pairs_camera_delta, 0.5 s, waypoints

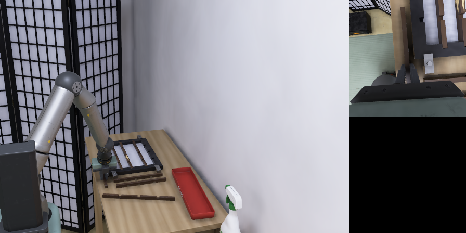R -342 293 1799, -14 76 64, 95 -8 31, 11. Camera 938, 3 -93 -36

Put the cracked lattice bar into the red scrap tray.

position x=+0 y=-6 z=-2 rotation rx=-0.1 ry=+0.1 rz=+0.0 grip=+19
